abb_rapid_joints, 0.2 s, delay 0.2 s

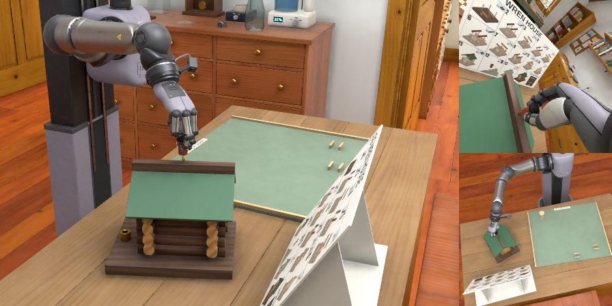R joints 141 69 38 62 -91 -60 26, 525 -565 237, 1 -2 -100, 80 -60 2, 11, tips 13 27 104, 20 49 105, 6 51 105, -8 36 46. Torso joints 731. Base. Camera 985 -1490 643, -34 86 -38, 93 38 2
MoveAbsJ [140.7,68.7,37.8,61.7,-90.6,-59.6,26.4], vmax, fine, tool0;
g_MoveTo 10.5;
Set_thumb [12.7,26.9,104.4];
Set_index [19.6,49.5,105.3];
Set_middle [5.8,50.7,105.1];
Set_ring [-8.4,35.9,46.5];
Set_torso [731.4];
Set_base [0.0,0.0,0.0];

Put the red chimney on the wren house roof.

MoveAbsJ [141.1,69.9,37.6,63.0,-91.0,-58.5,27.5], vmax, fine, tool0;
g_MoveTo 0.0;
Set_thumb [13.6,38.3,100.9];
Set_index [18.3,42.9,103.2];
Set_middle [5.5,45.0,102.4];
Set_ring [-8.4,35.5,46.8];
